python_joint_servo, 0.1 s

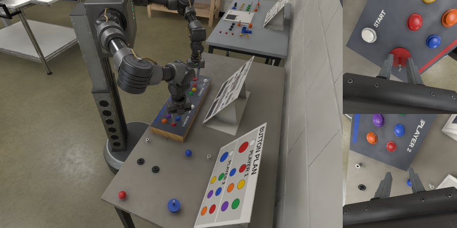R joints 97 72 -120 119 -68 -10 34, 367 -462 142, 0 0 -100, 98 19 0, 38. L joints 84 -4 -116 77 -64 0 84, 503 7 77, 0 0 -100, -100 -3 0, 30. Torso joints 881. Base. Camera 317 -1189 907, 1 71 -70, 100 -3 -1
right.servo_j([1.689, 1.258, -2.100, 2.085, -1.186, -0.170, 0.589])
right.gripper.move(0.038)
left.servo_j([1.473, -0.066, -2.028, 1.341, -1.115, 0.003, 1.465])
left.gripper.move(0.030)
torso.move(0.881)
base.move(0.000, 0.000, 0.000)

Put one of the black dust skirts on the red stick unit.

right.servo_j([1.703, 1.275, -2.086, 1.868, -1.187, -0.079, 0.373])
left.servo_j([1.481, -0.060, -2.015, 1.355, -1.128, 0.002, 1.496])
